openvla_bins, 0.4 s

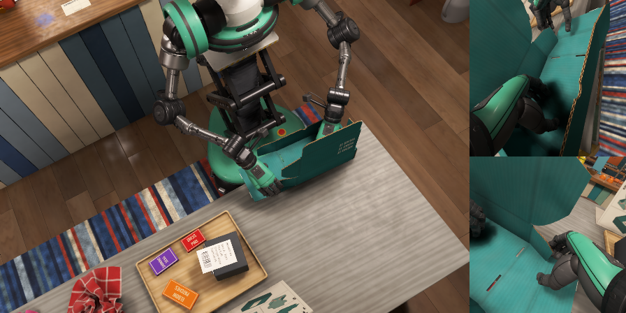R 136 81 1621, 37 24 90, 55 73 -42, 47, tips 15 17 124, 21 79 125, 4 78 126, -12 79 122, -28 80 109. L 312 -29 1682, 9 44 89, 35 -85 39, 52, tips 15 -13 124, 21 -80 125, 4 -80 125, -12 -81 122, -28 -83 109. Base. Camera 2395, -9 -44 -89

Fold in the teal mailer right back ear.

146 96 143 105 133 144 125 128 128 128 128 128 128 128 128 128 128 128 128 128 128 128 128 128 128 128 128 128 136 128 128 128 129 127 127 128 128 128 128 128 128 128 128 128 128 128 128
